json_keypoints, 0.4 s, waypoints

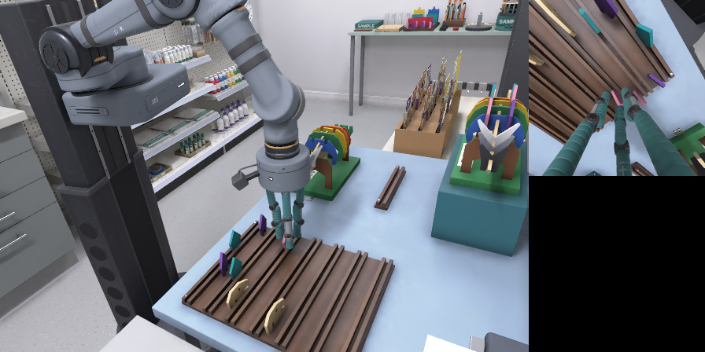R 517 -176 845, 0 0 -100, -98 21 0, 28. Base. Camera 696 -759 1342, -31 81 -49, 95 30 -9
{"arm": {"points": [517.2, -175.6, 964.7, 540.1, -180.7, 844.6, 493.4, -170.5, 844.7]}, "base": [0.0, 0.0, 0.000]}

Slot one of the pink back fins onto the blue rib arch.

{"arm": {"points": [517.1, -175.6, 964.1, 526.6, -177.8, 844.1, 507.0, -173.5, 844.2]}, "base": [0.0, 0.1, 0.000]}
